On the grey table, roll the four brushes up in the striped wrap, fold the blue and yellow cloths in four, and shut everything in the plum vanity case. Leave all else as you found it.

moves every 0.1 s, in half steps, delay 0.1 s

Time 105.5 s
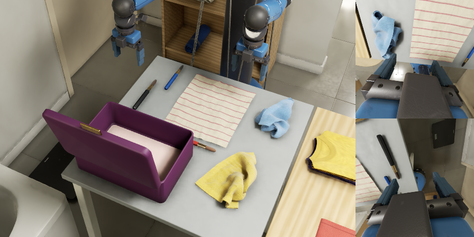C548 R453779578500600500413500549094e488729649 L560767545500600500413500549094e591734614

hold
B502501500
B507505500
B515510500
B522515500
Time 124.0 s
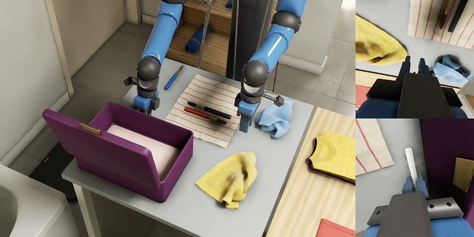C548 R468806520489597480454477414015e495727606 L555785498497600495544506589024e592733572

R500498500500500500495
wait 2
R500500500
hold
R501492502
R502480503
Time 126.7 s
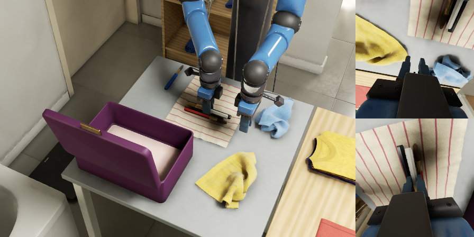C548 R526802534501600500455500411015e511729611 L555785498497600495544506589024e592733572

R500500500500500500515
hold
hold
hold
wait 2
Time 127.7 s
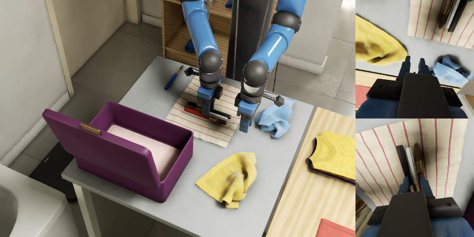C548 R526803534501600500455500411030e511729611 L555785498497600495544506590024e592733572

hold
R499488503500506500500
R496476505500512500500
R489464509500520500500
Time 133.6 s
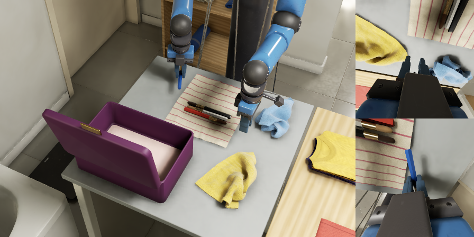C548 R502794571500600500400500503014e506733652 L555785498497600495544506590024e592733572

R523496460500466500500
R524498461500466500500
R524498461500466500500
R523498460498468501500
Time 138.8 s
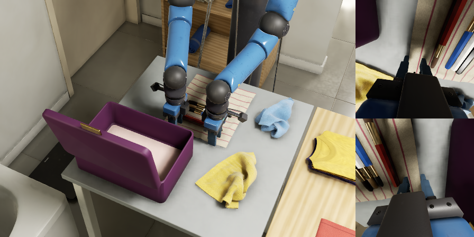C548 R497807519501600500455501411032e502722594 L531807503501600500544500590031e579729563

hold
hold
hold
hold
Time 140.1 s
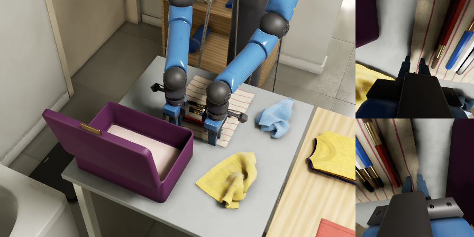C548 R497807519501600500455501411015e502721594 L531807503500600500544500590025e579729563

R499502498500500500495 L500502500500500500504
R499502498500500500496 L501504502500500500493
hold
R500502500500500500497
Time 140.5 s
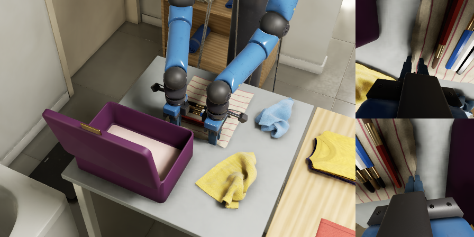C548 R497807519500600500455500411005e502722594 L531807503500600500544500590017e579729563

L500502500500500500496
hold
L499502498500500500497
hold
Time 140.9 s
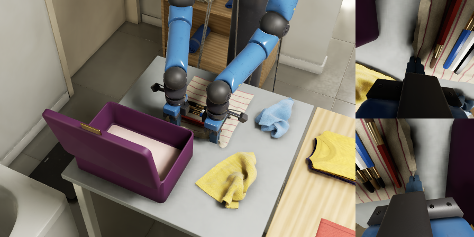C548 R497807519500600500455500411002e502722594 L531807503500600500544500590002e579729563

R500502500500500500504
hold
hold
L500502500500500500504
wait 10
R500496500498500501500 L500496500498500501500
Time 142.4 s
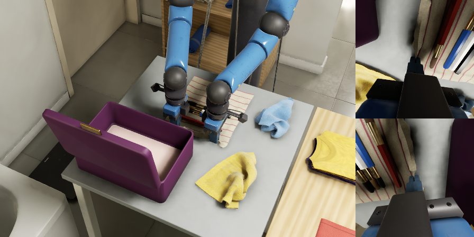C548 R497807519500600500455500411002e502722594 L531807503500600500544500590002e579729563

R501490502495500503500 L501490502495500503500
R503478505490500506500 L502478503489500504500
R505468509484500509500 L505468509483500507500
R508464514483500510500 L507464517482502508500
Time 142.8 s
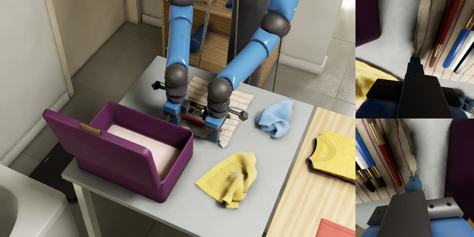C548 R497805520498600496455496411002e503724599 L531805503498600496544504590002e582730566

R512468521482500508500 L510468522483500510500
R512474525482500508500 L511472524484500509500
R512478525484500509500 L514476524484500509500
R513480527484500509500 L515480526483500507500
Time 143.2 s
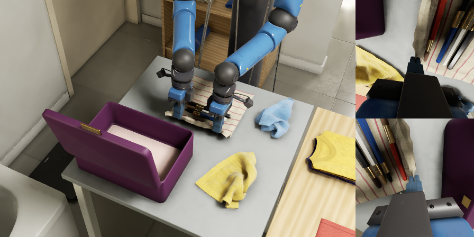C548 R499798524492598482456480412002e505730613 L533798507492598483544519588002e590733577

R515482531483500507500 L515484531483500507500
R516486532483500507500 L516488532484500509500
R516492532484500509500 L517490534484500509500
R517498534484498509500 L516496532483500507500
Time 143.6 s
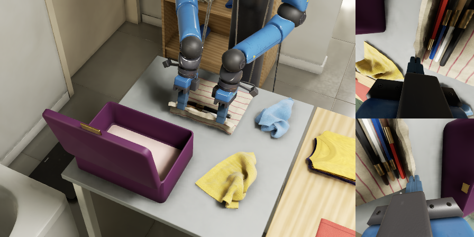C548 R502794530486594470457467416002e506733627 L536794514486595471542533585002e600734588

R519500533486498508500 L516502532484500509500
R518504531485500506500 L516504532486500508500
R516506532485500506500 L516506532486500508500
R516508532486500508500 L516508532486500508500
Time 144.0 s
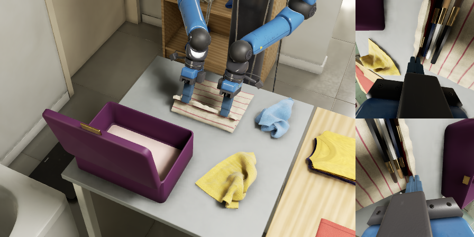C548 R506794538480589460460455420002e505734640 L540794521480589460540545580002e611733598

R518510531486500508500 L517510534485502506500
R518514531487500505500 L516514532487502505500
R515516531489500504500 L515516531490500506500
R512516525491500505500 L513518527491500505500
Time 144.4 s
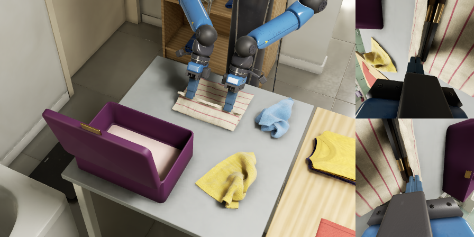C548 R510796545475584451463445425002e502734649 L543796528476583451538555574002e621730603

R510516522491500505500 L512516521491500505500
R509512516 L508510514
R506508510497500502500 L505506509497500502500
R502502503 L503504505
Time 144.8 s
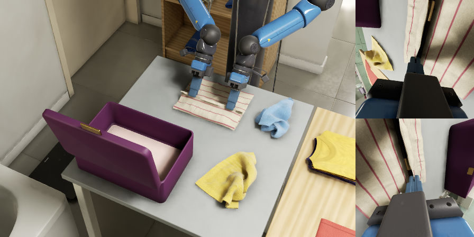C548 R512799550473580446465439429002e500733654 L546799533473580446536561571002e627728604

hold
hold
R501500502 L501500502
R502502503 L502502503498500501500
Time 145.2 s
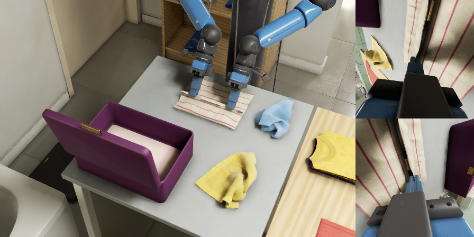C548 R512800550472579445465439429002e499733654 L546800534473579445536561571002e628728603

R504506507498500501500 L504506507
R506510510496500500500 L506508510497500502500
R505510513496500500500 L505508513
R504508511 L504508511498500501500
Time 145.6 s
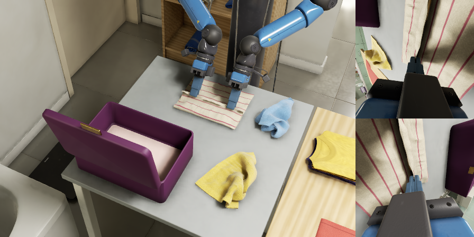C548 R513801552472578444465437430002e498733655 L547801535472578444535563570002e630727603

R504506507498500501500 L504506507498500501500
R503504505 L502504503
L501502502
hold
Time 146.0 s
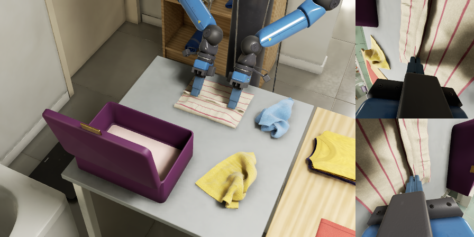C548 R514803554472577443465436431002e497733656 L548803537472577443535564569002e631727602

hold
hold
R500498500500500500518 L500498500500500500518
hold
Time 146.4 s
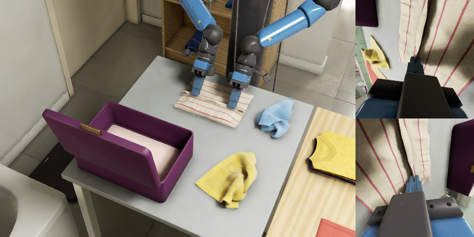C548 R514803554472577443465436431002e497732656 L548803537472577443535564569002e631727602

hold
hold
L500500500
hold
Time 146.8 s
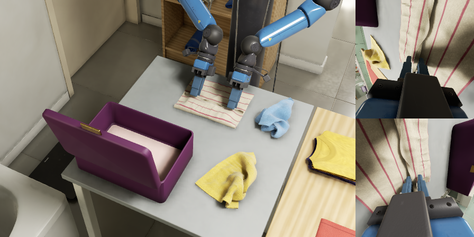C548 R514802554472577443465436431020e497732656 L548802537472577443535564569020e631727602

hold
hold
R504492507 L504490507
R506480515503500501500 L506480515503500498500
R498468524510500497500 L505468520510500494500
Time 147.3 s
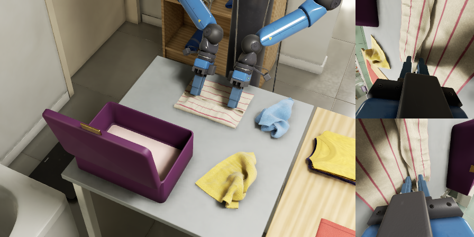C548 R515801555472577443465436431020e497732656 L548801538472577443535563569020e632726602

R487462530514500492500 L498460522516500491500
R471466526517500490500 L486464512523500487500
R456476515522500490500 L475474500527500487500
R448482509524500489500 L468480493529500486500
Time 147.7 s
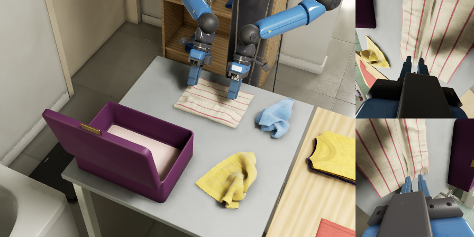C548 R510794561476585452462447424020e496731662 L547793542478586455539550577020e632727602

R447486507521500488500 L466482489529500486500
R447488507522500490500 L466488489529500486500
R445492508522500490500 L463492491528500484500
R441498510522500490500 L457498489526500485500
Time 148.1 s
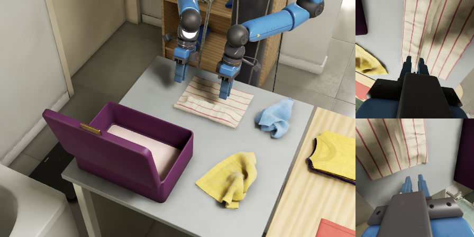C548 R499791562485593468458464416020e503732662 L539790540488596475543528586020e617732598

R439504509522500490500 L456506490527498487500
R443506509520500491500 L458510491525498488500
R451506507517500493500 L461510492521500488500
R466506505513500495500 L472506495514500492500
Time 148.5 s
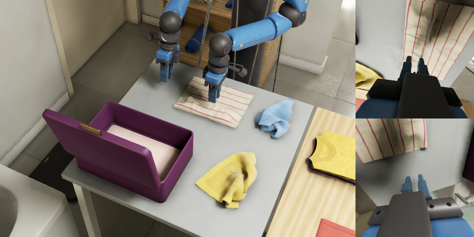C548 R486792564492598483456481412020e508733654 L530792538497600494544506589020e599734587

R479502503508500498500 L485502497510500497500
R490500503 L496500500
hold
hold
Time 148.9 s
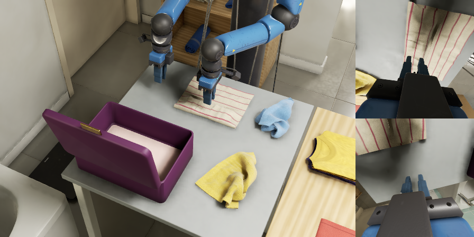C548 R482792565494599488456486411020e508734649 L527792537500600500545500590020e592734582

hold
L499504498500500500540
L499510498500500500540
L500518500500500500540
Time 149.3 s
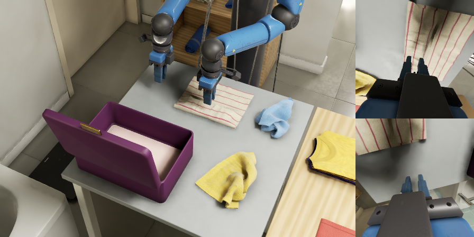C548 R482792565494599487456486411020e508734649 L527793537500600500545500590020e593734582

L501524502500500500540
L501528502500500500540
L500530500500500500540
L497530499500500500540
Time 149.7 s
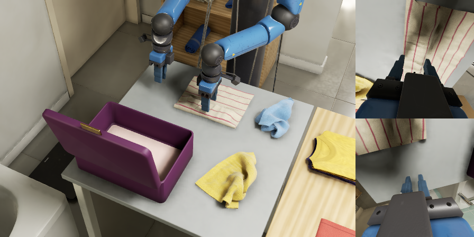C548 R482792565494599487456486411020e508734649 L527799537500600500545500590059e592734582

L500528500500500500534
L500526500
L500522500
L500514500
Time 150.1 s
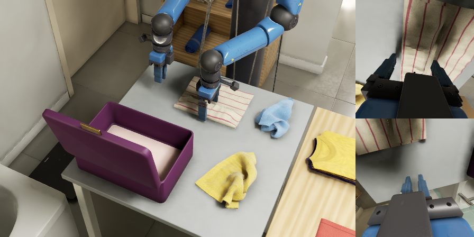C548 R482792565494599487456486411020e508734649 L527805537500600500545499590094e592734582

L501510502
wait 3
L500500500500500500497
hold
hold
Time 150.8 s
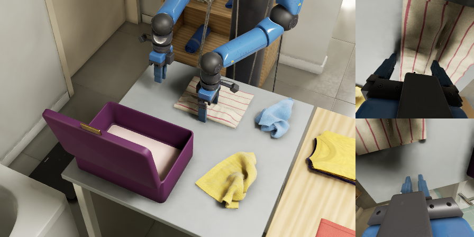C548 R482792565494599487456486411020e508734649 L527807537500600500545500590094e591734582

hold
L500498500500500500497
hold
L500500500500500500497
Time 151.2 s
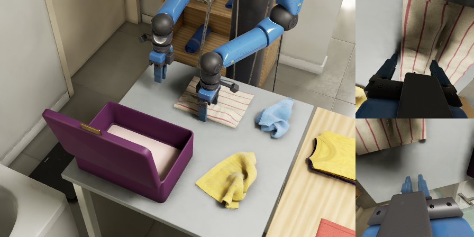C548 R482792565494599487456486411020e508734649 L527807537500600500545500590088e591734582

hold
L500500500500500500497
hold
L500500500500500500497
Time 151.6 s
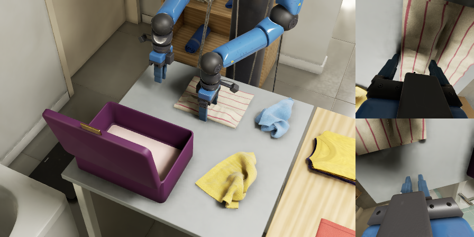C548 R482792565494599487456486411020e508734649 L527807537500600500545499590082e591734582

hold
L500498500500500500497
hold
L501500502500500500497
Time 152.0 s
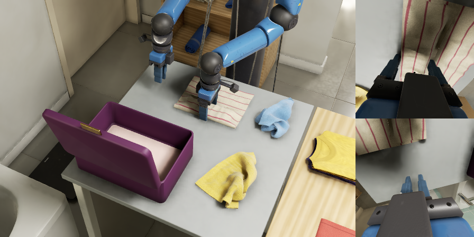C548 R482792565494599487456486411020e508734649 L527807537500600500545499590076e591734582

hold
L500500500500500500497
hold
L500500500500500500497
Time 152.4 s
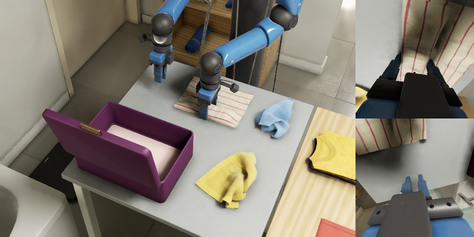C548 R482792565494599487456486411020e508734649 L527807537500600500545499590070e591734582

hold
L502498499500500500497
hold
L500500500500500500497
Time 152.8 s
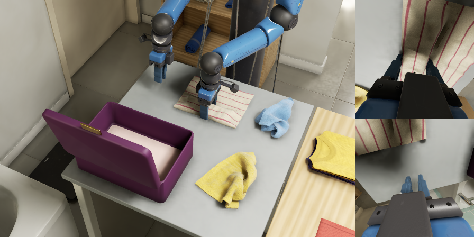C548 R482792565494599487456486411020e508734649 L527807537500600500545499590065e591734582

hold
hold
hold
hold
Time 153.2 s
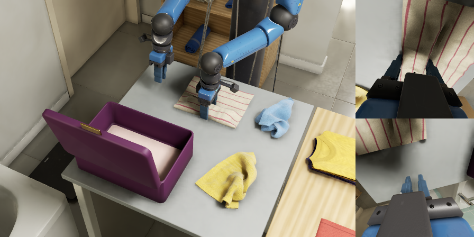C548 R482792565494599487456486411020e508734649 L527807537500600501545499590064e591734582

L500500500498500501494
hold
hold
hold
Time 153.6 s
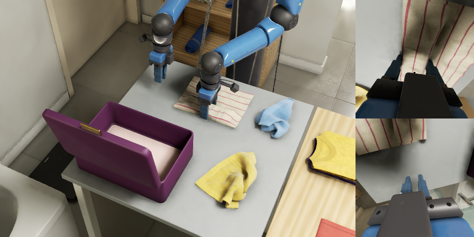C548 R482792565494599487456486411020e508734649 L527807537500600500545500590064e592734582

hold
hold
L500500500500500500508
hold
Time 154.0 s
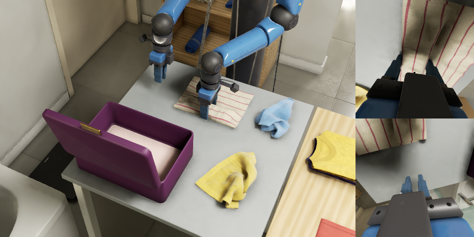C548 R482792565494599487456486411020e508734649 L527807537500600500545500590064e592734582

L500498500
L500496500
L500496500
L500494500
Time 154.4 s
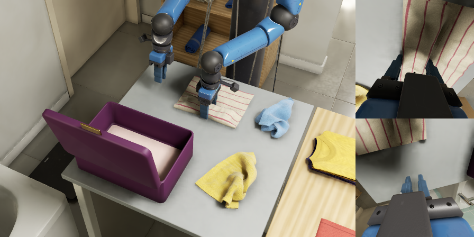C548 R482792565494599487456486411020e508734649 L527806537500600500545500590064e592734582

L500494500
L500494500
L500494500500500500508
L500494500
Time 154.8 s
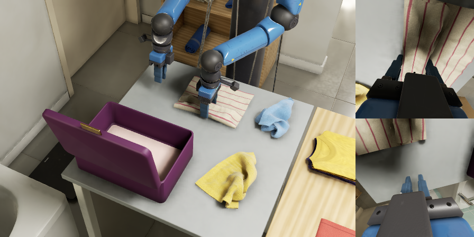C548 R482792565494599487456486411020e508734649 L527805537500600500545500590062e592734582

hold
L500496500500500500508
L500498500500500500508
L500500500500500500508
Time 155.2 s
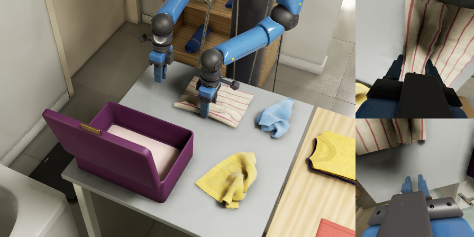C548 R482792565494599487456486411020e508734649 L527804537500600500545500590059e592734582

L500500500500500500508
L500498500500500500508
L500498500500500500508
L500500500500500500508
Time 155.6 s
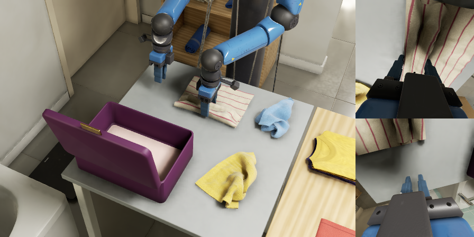C548 R482792565494599487456486411020e508734649 L527804537500600500545500590055e592734582

L500500500500500500508
L500500500500500500508
L500500500500500500508
L500500500500500500508
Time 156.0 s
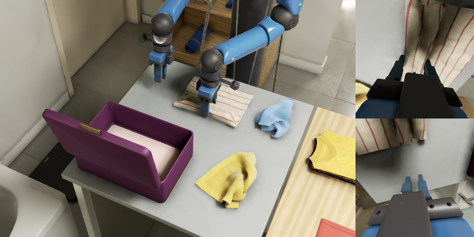C548 R482792565494599487456486411020e508734649 L527804537500600500545500590051e592734582

L500500500500500500508
L500500500500500500508
L500498500500500500508
L500498500500500500508
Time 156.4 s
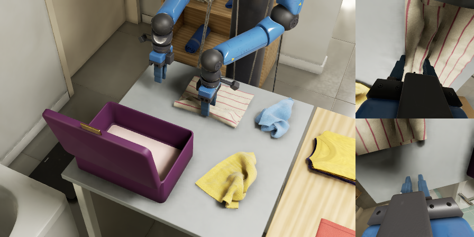C548 R482792565494599487456486411020e508734649 L527804537500600500545500589047e592734582

L500500500500500500508
L500500500500500500508
L500500500500500500508
L500500500500500500508
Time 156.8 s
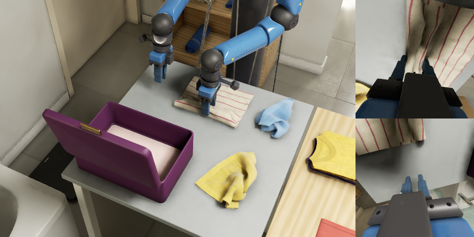C548 R482792565494599487456486411020e508734649 L527804537500600500545500589043e592734582

L500500500500500500508
L500500500500500500508
L500500500500500500508
L500500500500500500508
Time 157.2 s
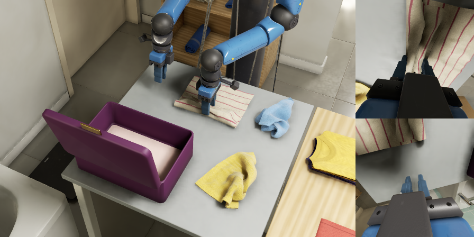C548 R482792565494599487456486411020e508734649 L527804537500600500545500589040e592734582

L500502500500500500508
L500502500500500500508
L500502500500500500508
L502504499500500500508
